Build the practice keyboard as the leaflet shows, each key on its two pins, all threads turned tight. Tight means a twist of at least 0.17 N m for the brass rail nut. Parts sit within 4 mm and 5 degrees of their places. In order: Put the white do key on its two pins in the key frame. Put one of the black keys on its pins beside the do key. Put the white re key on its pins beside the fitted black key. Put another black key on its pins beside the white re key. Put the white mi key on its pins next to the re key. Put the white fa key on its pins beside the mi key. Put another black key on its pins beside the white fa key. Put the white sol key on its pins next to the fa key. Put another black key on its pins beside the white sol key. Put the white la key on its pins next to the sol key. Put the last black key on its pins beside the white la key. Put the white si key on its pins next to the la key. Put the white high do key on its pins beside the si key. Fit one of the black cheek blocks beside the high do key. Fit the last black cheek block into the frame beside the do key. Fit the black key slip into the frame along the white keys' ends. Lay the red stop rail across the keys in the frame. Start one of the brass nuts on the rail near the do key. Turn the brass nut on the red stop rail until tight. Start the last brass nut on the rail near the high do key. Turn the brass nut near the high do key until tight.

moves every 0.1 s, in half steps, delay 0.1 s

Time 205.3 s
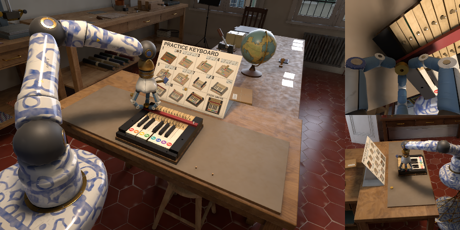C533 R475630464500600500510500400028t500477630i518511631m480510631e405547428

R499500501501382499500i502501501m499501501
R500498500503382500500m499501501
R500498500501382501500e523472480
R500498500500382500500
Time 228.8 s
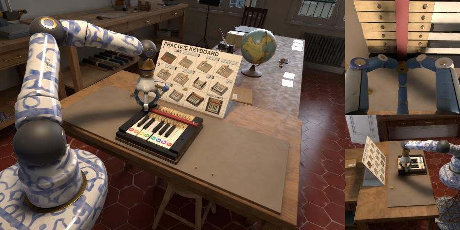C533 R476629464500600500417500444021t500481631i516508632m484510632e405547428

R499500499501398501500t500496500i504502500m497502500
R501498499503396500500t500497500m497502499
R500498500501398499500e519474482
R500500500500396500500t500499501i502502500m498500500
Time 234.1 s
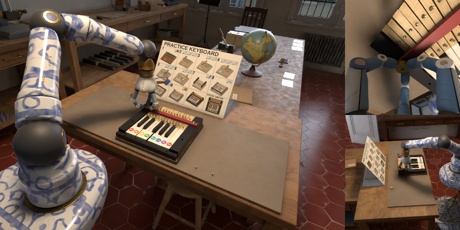C533 R475630465500600500476500403021t500481631i515509631m487514631e409542425

R500482500t500496500i503502500m496502500
R500466503500496500500m497501500
R494450514500480500500i503502500m497500500
R486444531500458500500t500499501m497498501
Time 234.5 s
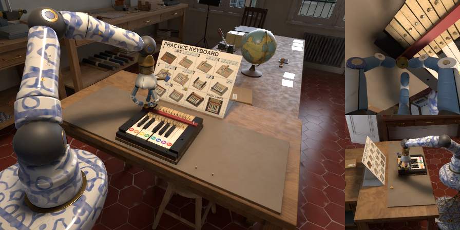C533 R475625465500600500479500402029t500477631i518511632m483515631e409540424

R476464555500426500500i502501501m497498501
R468488573500400500500m497498501
R465498582500388500500e518516516
R464500580501388501500e520520520
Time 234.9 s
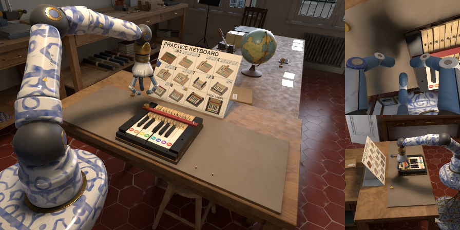C533 R470618478500600499537499407031t500476632i520512632m480513632e411538423

R464500580501388501500e524524521
R465500582503388500500e528528523
R464500583504386501500e531534526
R464500580503388503500
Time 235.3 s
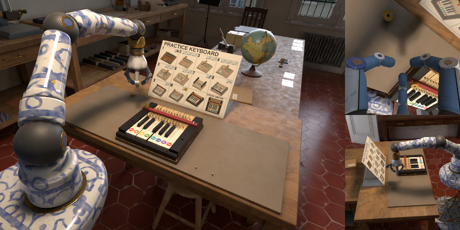C533 R462618495501600499594499465032t500476632i520512632m480512632e416544428

R465502582501388501500
R468508576501396501500
R476532555503424503500
R488556531503458503500
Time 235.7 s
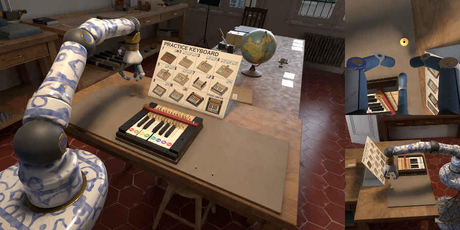C533 R455619512501600499591500542032t500476632i520512632m480512632e425556435

R496558513501482501500
R499546504
R500526500
hold
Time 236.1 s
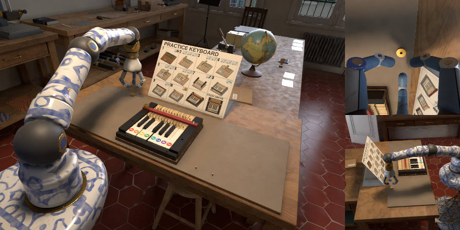C533 R454630514500600499585500553032t500476632i520512632m480512632e426563438

hold
hold
R497514500
R494530500
R493544499
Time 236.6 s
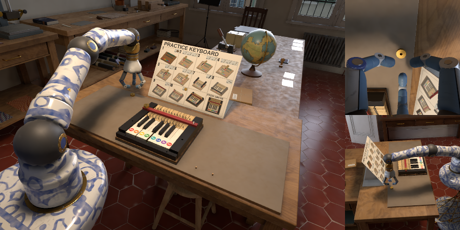C533 R453632514500600500585500553032t500476632i520512632m480512632e426563438

R494552497503500500500
R496544499
R499530499
R500516500
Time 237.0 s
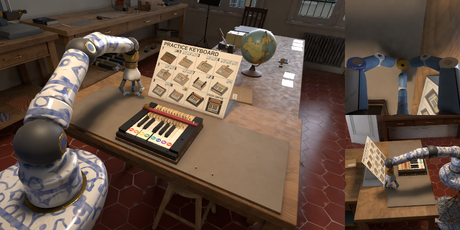C533 R452642514500600501585500553032t500476632i520512632m480512632e424564439

hold
hold
hold
Rt500505500i496497500m504497500
hold
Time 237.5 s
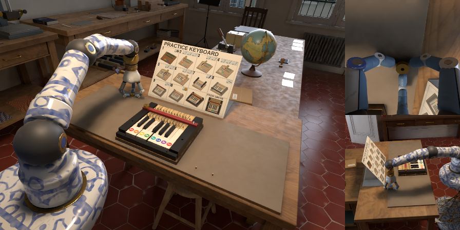C533 R452644514500600501585500553032t500476632i520512632m480512632e424565439

Rt500505500i496497500m504497500
Rt500504500i496498500m504497500
Rt500503500i496498500m504498500
Rt500501499i496498498m504498498
Rt500507494i489493491m512493491
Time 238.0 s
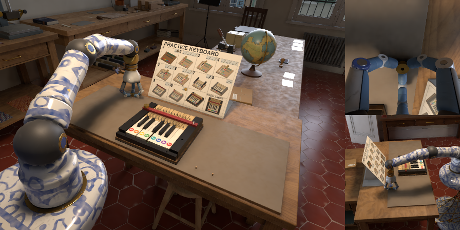C533 R452644514500600501585500553021t500482633i516509633m484509633e424565439

Rt500512490i482490484m519489484
Rt500514490i480489483m520489483
Rt500513492i481491486
Ri482491487
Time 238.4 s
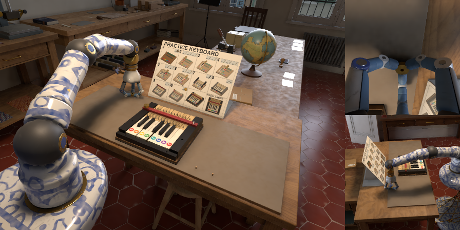C533 R452644514500600501585500553017t500483630i514507630m485509631e424565439

Ri483492488m520489484
hold
R500490500
R500474500
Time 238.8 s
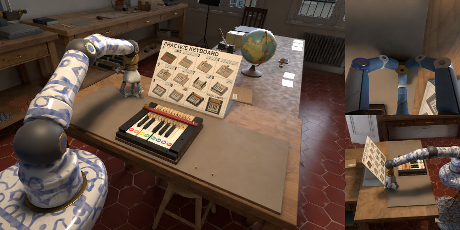C533 R452644514500600501585500553017t500483631i514507630m485509631e424565439

R501446499
R501418499e501480493
R510410490500490500500e504470487
R526426472499468499500e507454479
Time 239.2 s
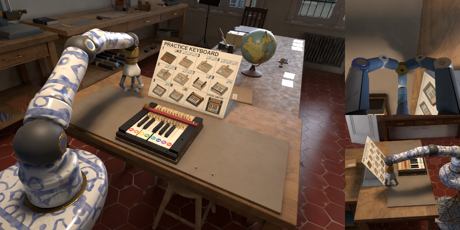C533 R452633514500600501585499553017t500484631i514507630m485509631e424561438

R548450449500444500500e510438470
R566476430499422501500
R577494419500412500500i482493488m519488483
R580500419500408500500
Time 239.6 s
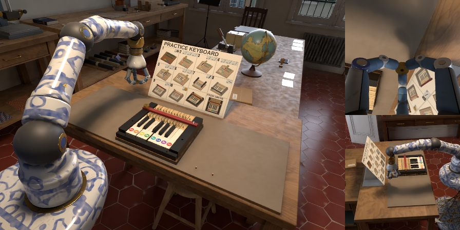C533 R462622504500600501559499581017t500484631i514507630m485509631e426549431

R581500417499406499500
R583500416499404499500
R580498416499406499500
R581498417500406500500
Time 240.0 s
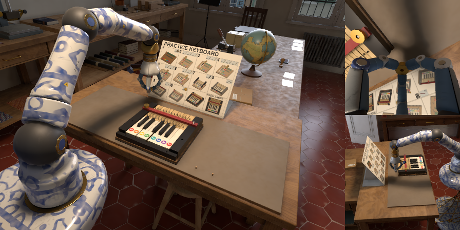C533 R479622486499600501494499600017t500484631i513507630m484508631e434538422

R581498417500406500500e546476461
R581498417499406499500
R578498417499406499500
R578500417499406499500
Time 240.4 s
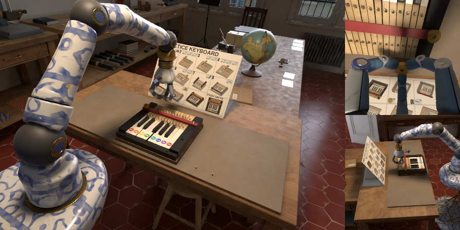C533 R496622468499600500431499573017t500483631i513507630m484508631e444532412

R581500417500406500500
R581498417500406500500
R577498421499410499500
R574500424500412497500
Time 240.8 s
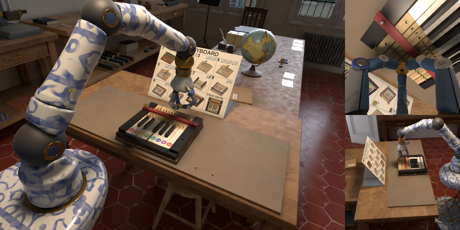C533 R513622451499600499401499512017t500483631i513507630m484508631e455529403

R557506441501432499500
R531516466500462500500
R511518489500484500500
hold
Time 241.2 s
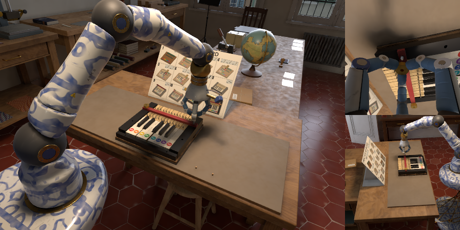C533 R525624438500600499407499464017t500483631i513507630m484508631e463530396

hold
hold
Ri483492489m521489483
R500504500
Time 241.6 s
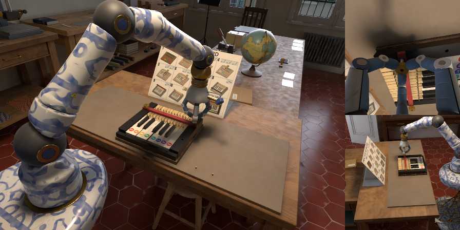C533 R525625438500600499408500462017t500483631i513507630m484508631e464530396

R500508500
R500512500e507500493
R500510500e510500490
R500508500503500500500e507500493
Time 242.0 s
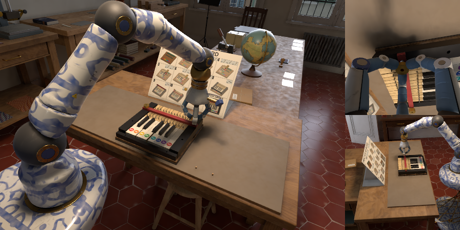C533 R525627438500600499408500462017t500484631i514507631m485509631e464530396

R500506500e503502497
R500506500e501502499
R500506500
R500504500
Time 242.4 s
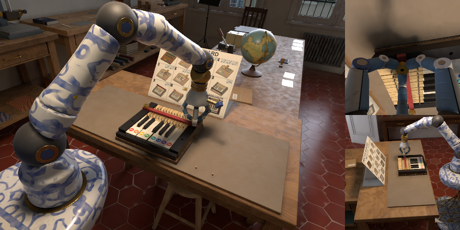C533 R525628438500600500408500462017t500484631i514507631m485509631e465531395

hold
hold
R500502500500504500500
R500504500500512500500
R500504500500526500500
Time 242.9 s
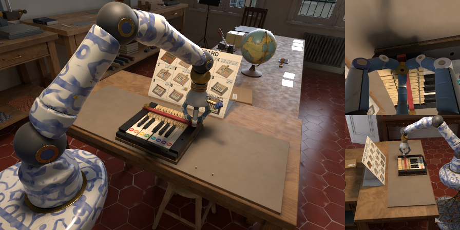C533 R525629438500600500407500463017t500484631i514507631m485509631e466531395

R500504500500544500500
R500502500499572501500
R501502499499598501500i481493487
R501502499500610500500
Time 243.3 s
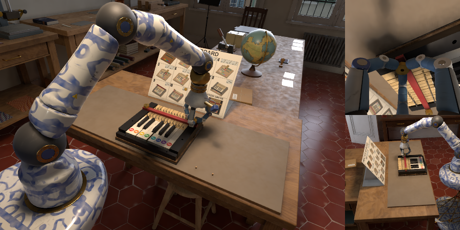C533 R525630438500600500400500496017t500484631i514507631m485509631e465531397

R501502499500614500500
R501502499499616501500
R503502500499614501500m520487482e481510530
R503502500499614501500
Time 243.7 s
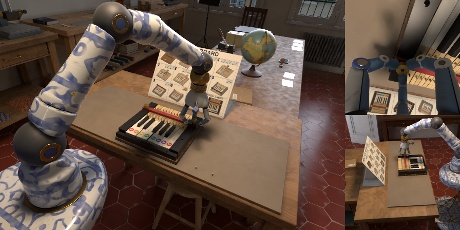C533 R525630438500600500429500571017t500484631i514508631m485509631e462532401

R503502500500614500500
R503502500500614500500
R501502499499614501500
R504504499499614501500
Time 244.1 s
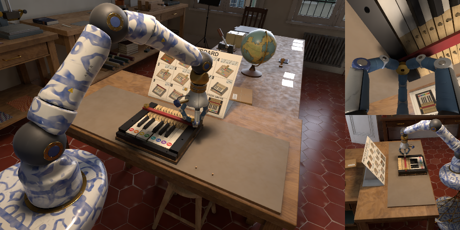C533 R525630438500600501506499600017t500484631i514508631m485509631e458533406

R503504497499616501500e484516530
R503502497499616501500
R503504497499614501500
R504504496500614500500
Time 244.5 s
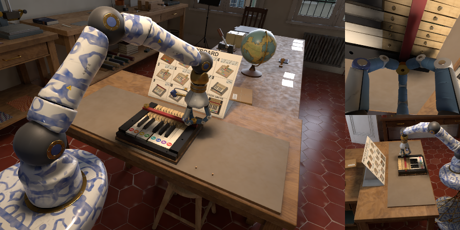C533 R525629438500600500578500562017t500484631i514507631m486509631e454536412

R504504496499616499500
R503504494497614500500m519487484e484522530
R501504496499614501500
R501504496499614501500
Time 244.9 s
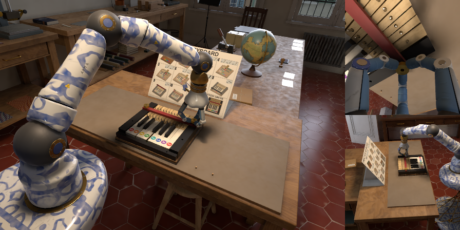C533 R525629438500600500599500483017t500484631i515507631m486509630e451540417

R501504496500614500500
R501504496500614500500e486526528
R500504494499614501500
R500504494499614501500
